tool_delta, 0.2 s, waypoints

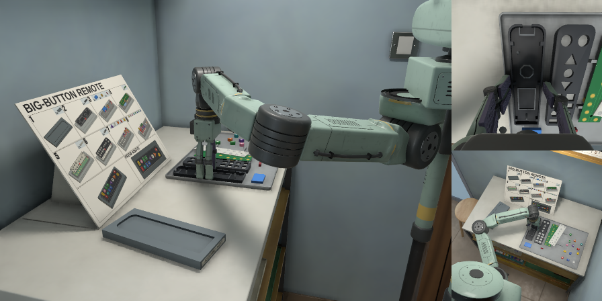R -47 389 932, 0 100 -1, 26 0 97, 61. Camera 419, 0 34 94, 100 0 0

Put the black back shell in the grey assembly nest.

R500500500500500500488
